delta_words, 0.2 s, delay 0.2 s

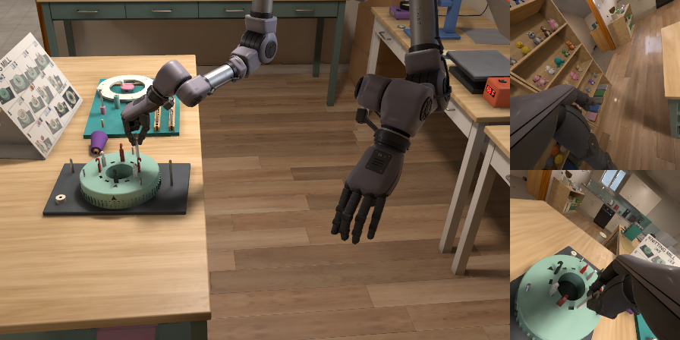R -318 803 1364, -6 100 -3, -99 -6 -10, 0, tips 14 38 124, 21 53 126, 5 45 63, -12 42 56, -28 39 52. L 205 620 802, 0 100 0, 62 0 78, 96, tips 15 12 123, 26 -105 124, 5 -106 125, -16 -106 122, -40 -102 103. Base. Camera 947, 2 55 84, 100 -3 0

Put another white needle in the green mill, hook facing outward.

R left 1 down 14 near 8 ccw 1t503512496i499487495m500500500r500499501l500499501 L right 0 tipaway 0 B500500500
